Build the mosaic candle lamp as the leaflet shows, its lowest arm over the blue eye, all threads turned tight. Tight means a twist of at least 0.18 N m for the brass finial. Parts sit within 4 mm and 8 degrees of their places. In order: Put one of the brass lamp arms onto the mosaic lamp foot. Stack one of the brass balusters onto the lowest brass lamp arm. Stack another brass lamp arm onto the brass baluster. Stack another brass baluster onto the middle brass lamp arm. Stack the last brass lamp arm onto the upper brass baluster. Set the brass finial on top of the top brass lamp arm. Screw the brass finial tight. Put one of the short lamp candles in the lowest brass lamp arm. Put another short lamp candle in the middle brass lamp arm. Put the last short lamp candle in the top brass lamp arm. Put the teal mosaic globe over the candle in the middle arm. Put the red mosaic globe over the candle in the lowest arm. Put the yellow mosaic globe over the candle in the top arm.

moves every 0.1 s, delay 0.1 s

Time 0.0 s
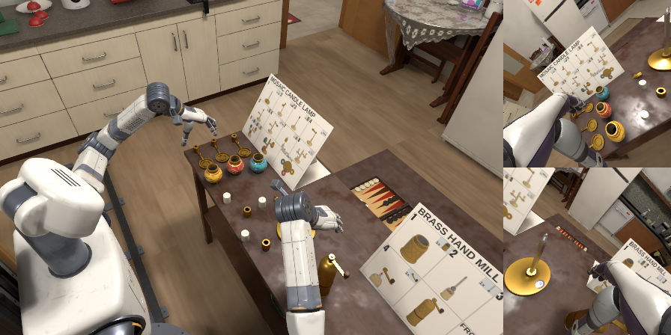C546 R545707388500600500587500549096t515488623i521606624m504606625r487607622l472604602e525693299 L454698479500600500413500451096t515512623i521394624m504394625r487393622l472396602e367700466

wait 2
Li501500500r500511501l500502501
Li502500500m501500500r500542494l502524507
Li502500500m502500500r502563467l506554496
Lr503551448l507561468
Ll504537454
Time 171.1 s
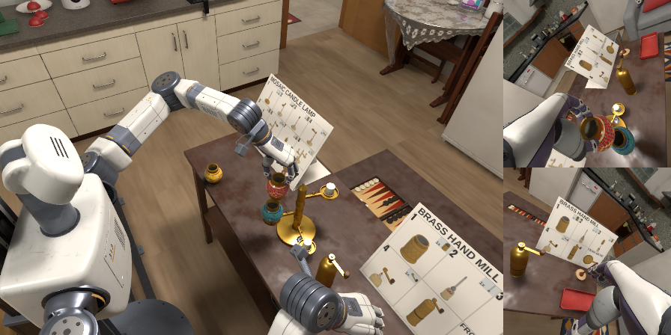C546 R547682316500600500598500521096t515488623i521606624m504606625r487607622l472604602e483683257 L522687415500600500404500526035t515479624i524429626m506429625r490458556l478458551e441652479

L533528463
L533535470
L532541477
L531544485501500499500
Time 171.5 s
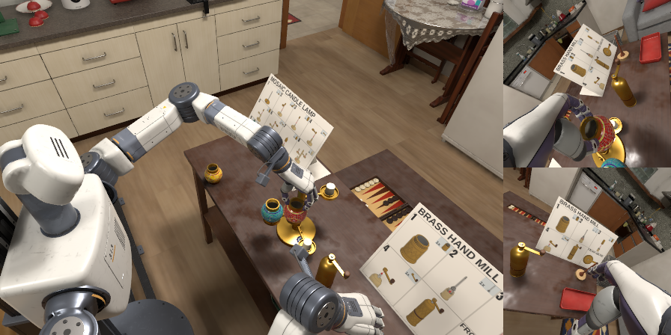C546 R547682316500600500598500521096t515488623i521606624m504606625r487607622l472604602e483683257 L535699402500600500404500526035t515479624i524429626m506429625r490458556l478458551e454656468

L528547491e519521482
L522543496e514521487
L514535499e508518493
L507524501e504513497
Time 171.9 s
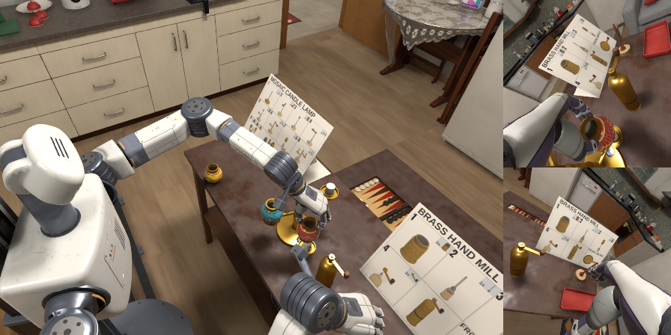C546 R547682317500600500598500521096t515488623i521606624m504606625r487607622l472604602e483682257 L544716399500600501404500526035t515479624i524429626m506429625r490458556l478458551e460665462

Le501504499
hold
L500499500
hold
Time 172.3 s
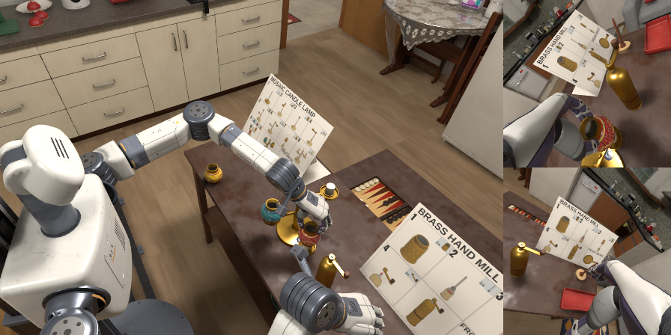C546 R547682316500600500598500521096t515488623i521606624m504606625r487607622l472604602e483683257 L545719399501600501404500526035t515479624i524429626m506429625r490458556l478458551e460666462

hold
L500505501499501500500
L499510501499501499500
L499515501
L499516500
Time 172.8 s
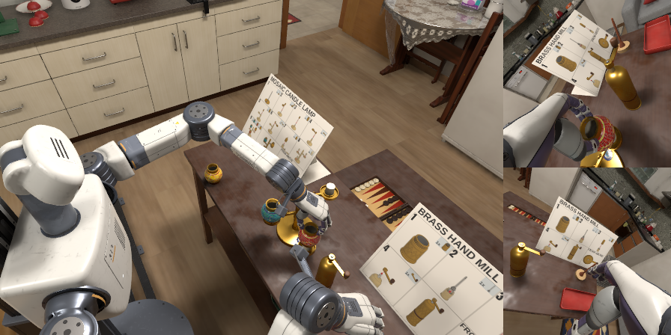C546 R547682317500600500598500521096t515488623i521606624m504606625r487607622l472604602e483683257 L545722400501600500404501527035t515479624i524429626m506429625r490458556l478458551e460668463

L500517500
L500514500
L500512500
L500509500
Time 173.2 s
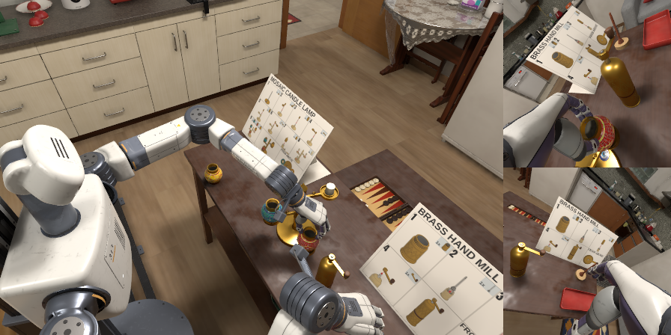C546 R547682317500600500598500521096t515488623i521606624m504606625r487607622l472604602e483683257 L545728400501600500404501527035t515479624i524429626m506429625r490458556l478458551e460671463

L500507500
L500506500
L500504500
hold
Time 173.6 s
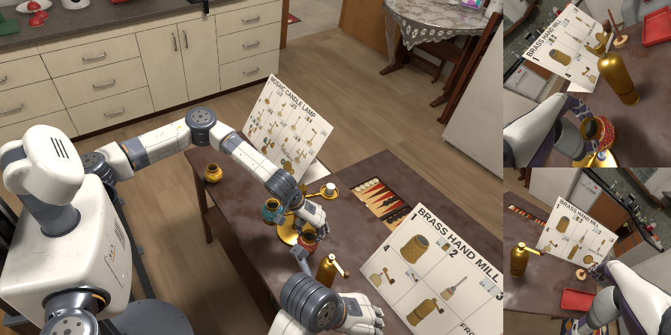C546 R547682317500600500598500521096t515488623i521606624m504606625r487607622l472604602e483683257 L545731400501600500404501527035t515479624i524429626m506429625r490458556l478458551e460672463

hold
Lt501482496i499510498m500508498
Lt500494499i500503499m500503499
Lt500501500i500499500m500499500
Lt500503500i500497500m500497500
Lt500505500i500495500m500495500
Lt500511500i499488500m500488500r500500503l500502504
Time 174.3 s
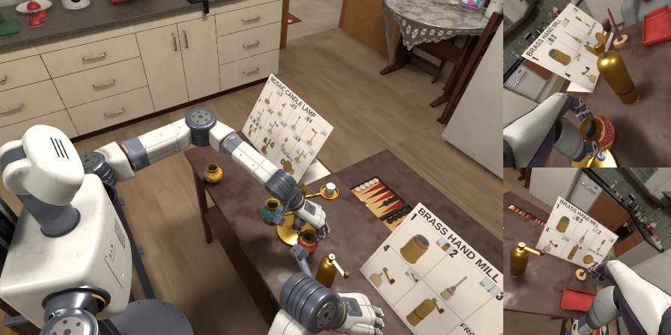C546 R547682317500600500598500521096t515488623i521606624m504606625r487607622l472604602e483683257 L545731400502600500404501527040t515482624i524427626m506427625r490458556l478458551e460673463

Lt500508500i500491500m500491500r500501504l500501503
Lt500504500r500502507l501502506
Lr500500504
Lr500500504l500500503
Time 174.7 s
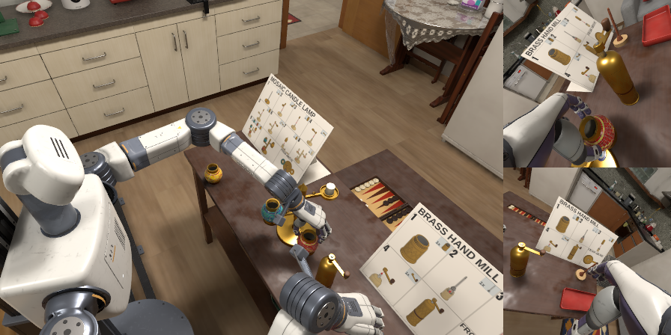C546 R547682317500600500598500521096t515488623i521606624m504606625r487607622l472604602e483683257 L545731400501600500404501527058t515490624i524417626m506417625r490459560l478460555e460673463

Lr500500502l500500502
Lr500500502l500500502
L500498500r500500502
L500490500r500501501
L499479501r500501501e498488502
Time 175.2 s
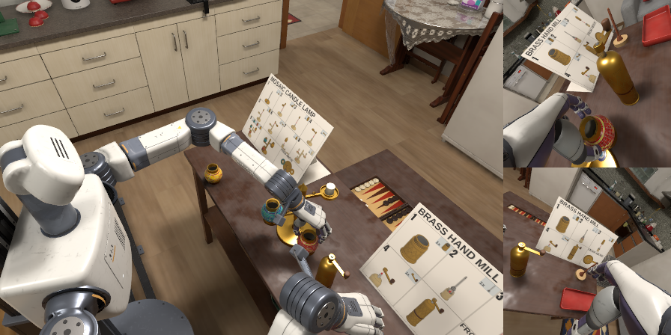C546 R547682317500600500598500521096t515488623i521606624m504606625r487607622l472604602e483683257 L545731400501600500404501527057t515490624i524417626m506417625r490459565l479461559e460672463

L498466502499500500500e496482504
L496458505e495479505
L493451509499501501500e490476509
L489447513499503501500
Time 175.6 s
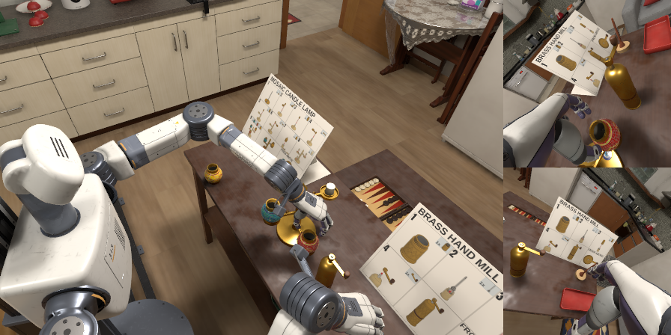C546 R547682317500600500598500521096t515488623i521606624m504606625r487607622l472604602e483683257 L544717401502600499404502527057t515490624i524417626m506417625r490460566l479461559e458664465

L484445518498504501500
L478450523498504501500
L470458529497505501500
L464468533496506502500i500501500
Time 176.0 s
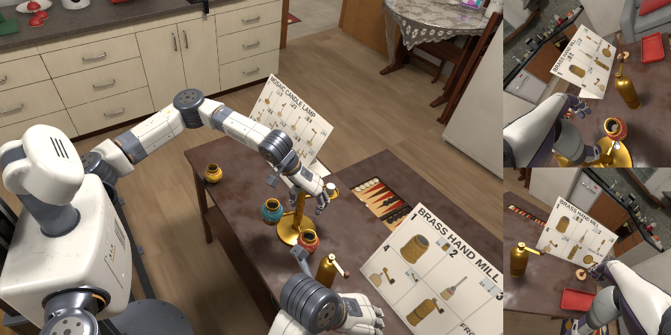C546 R547682316500600500598500521096t515488623i521606624m504606625r487607622l472604602e483683257 L537697409501600497405502532057t515490624i524417626m506417625r490460566l479461559e449658473

L459479536496507502500e460500534
L456489538496508502500e457503533
L454499539496508503500
L454506539496508503500
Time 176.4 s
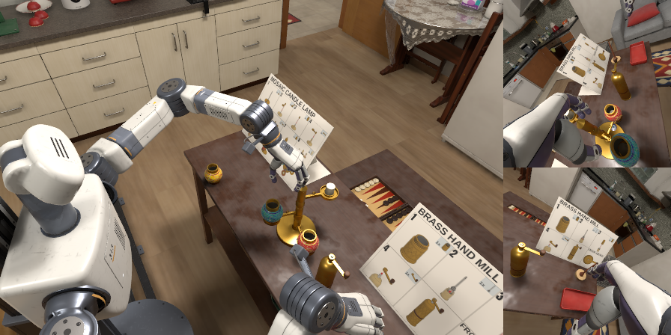C546 R547682317500600500598500521096t515488623i521606624m504606625r487607622l472604602e483683257 L523689421499600493408502540057t515490624i524418626m506417625r490460566l479461559e437658484

L456512539496507503500
L458515541496507503500
L459518542496507504500
L461519542496508504500
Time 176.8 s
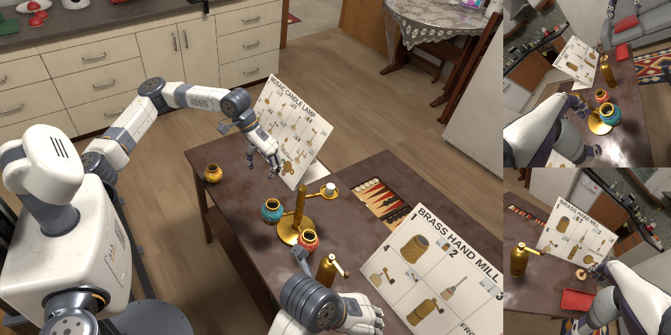C546 R547682317500600500598500521096t515488623i521606624m504606625r487607622l472604602e483683257 L505692436495599488413502549057t515490624i524418626m506417625r490460566l479461559e418665494

L463521543496508503500
L465523543496507503500
L466525544497507503500
L468525544497507503500
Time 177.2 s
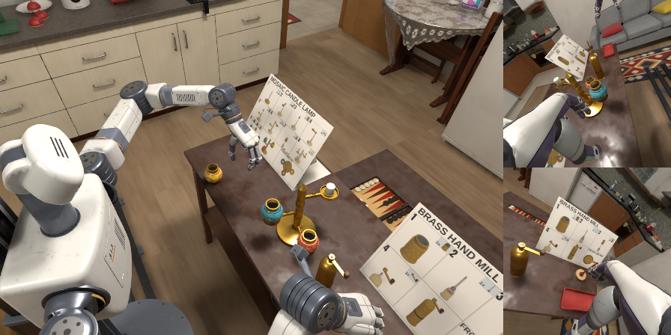C546 R547682317500600500598500521096t515488623i521606624m504606625r487607622l472604602e483683257 L489702455489598483419501558057t515490624i524418626m506417625r490460566l479461559e397672499

L469527544497507503500
L470528544497506503500
L472529544498506503500
L473529544498506503500
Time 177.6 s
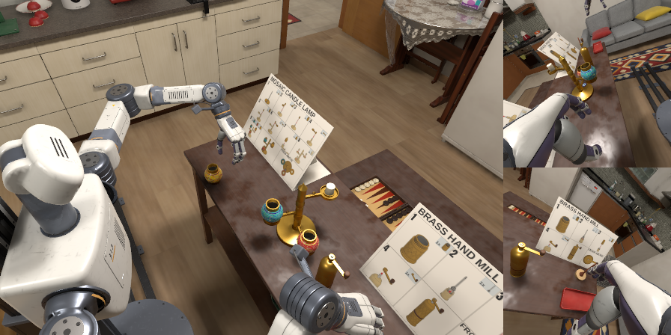C546 R547682317500600500598500521096t515488623i521606624m504606625r487607622l472604602e483683257 L476712472484597480424501565057t515490624i524418626m506417625r490460566l479461559e386674500

L475530539498506503500
L478530532498505503500
L484529519499504502500
L489526508
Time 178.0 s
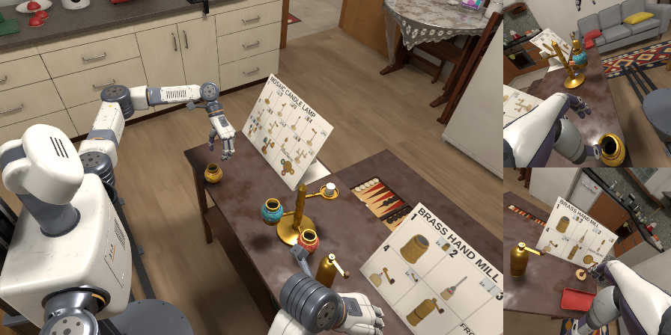C546 R547682317500600500598500521096t515488623i521606624m504606625r487607622l472604602e483683257 L467724487479595478429501571057t515490624i524418626m506417625r490460566l479461559e383675499

L495516501
hold
hold
hold
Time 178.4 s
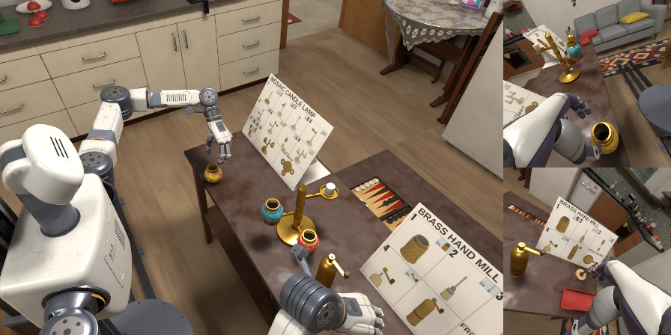C546 R547682317500600500598500521096t515488623i521606624m504606625r487607622l472604602e483683257 L465729488478595479430500571057t515490624i524418626m506417625r490460566l479461559e382676499

L498508497
L496517495
L494522494500500501500
L495521495t500495500i500505500m500505500
L495520495
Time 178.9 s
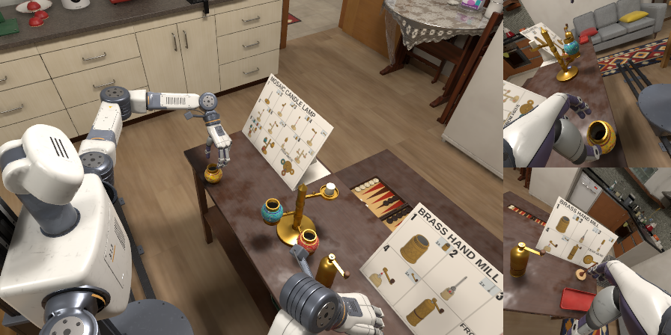C546 R547682317500600500598500521096t515488623i521606624m504606625r487607622l472604602e483683257 L463736486478595479430500572057t515489624i524418626m506417625r490460566l479461559e382676499

L496517496t500495500i500505500m500505500
L497511498t500496500i500506500m500505500
Lt500496500i500506500m500505500
Lt500496500i500506500m500505500
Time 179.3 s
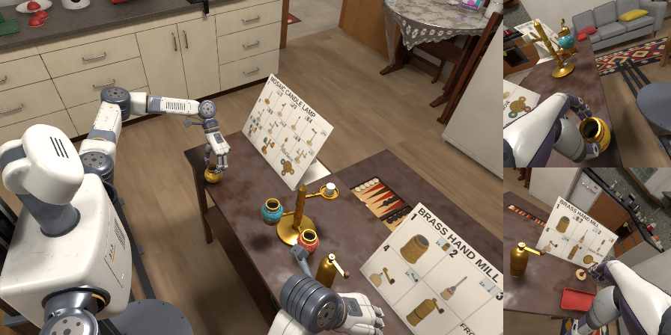C546 R547682317500600500598500521096t515488623i521606624m504606625r487607622l472604602e483683257 L462741485477595479430499572044t515483624i524425626m506424625r490460566l479461559e381677499

L500500500t500496500i500506500m500505500
Lt500496500i500502500m500501500
Lt500495499i499503499m500502499
Lt501485497i499507498m500506498r500500498l500500498
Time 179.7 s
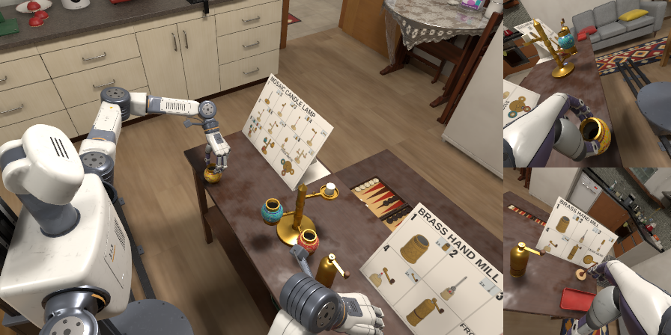C546 R547682317500600500598500521096t515488623i521606624m504606625r487607622l472604602e483683257 L462741485478595479430500572038t515482625i524429626m506428626r490460566l479461559e381677499

Lt502478494i498512496m500511496r500500497
Lt502477494i499513497m499512496l501500497
L501494499t502476494i498514497m499513496r500500497
L502484499500499500500t502477494r500500497l501499498
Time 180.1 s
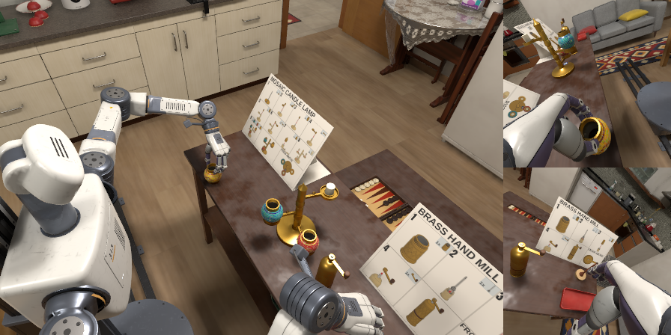C546 R547682317500600500598500521096t515488623i521606624m504606625r487607622l472604602e483683257 L462741485478595479430500572035t515479624i524429625m506428625r490460563l479461557e381677499

L507471496500496500500l501499498
L514461492500492500500r500500497l500500498
L522454488500490500500l500500498
L527452486500489500500
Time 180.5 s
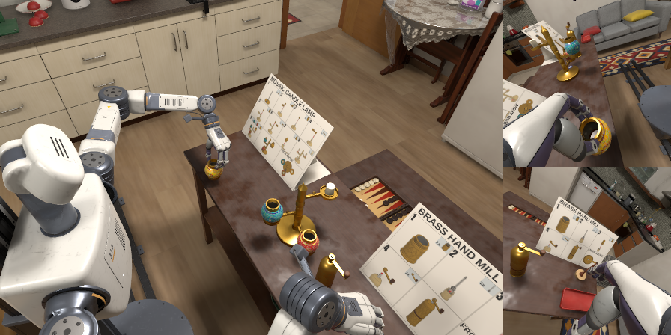C546 R547682317500600500598500521096t515488623i521606624m504606625r487607622l472604602e483683257 L466729483479595477425500566035t515480624i523430626m506429625r490460560l479460554e381675499

L530453484500489500500t502476494r500499498l500499498
L532454483500489500500
L535456482500489500500
L537459481500490500500r499499499l500499499
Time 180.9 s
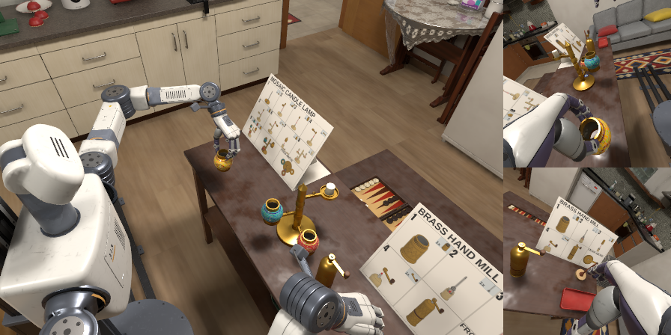C546 R547682317500600500598500521096t515488623i521606624m504606625r487607622l472604602e483683257 L476713477482595475417499556035t515480624i523430626m506429625r490459558l479459552e385675500

L540463479500491500500
Re500500500 L542465478500492500500e539491497
L545468477500492500500r500499499
L546473477500493500500
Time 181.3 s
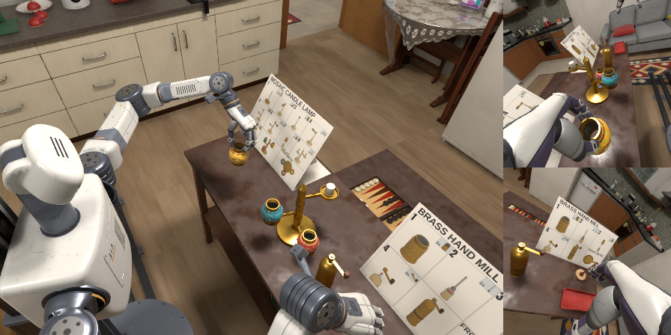C546 R547682317500600500598500521096t515488623i521606624m504606625r487607622l472604602e483683257 L492698469485595473411499545035t515480624i523430626m506429625r490458557l478458551e400673499

L547477476500494500500
L549480475500494499500
L550482474500492499500
L550485473500491499500e542486481
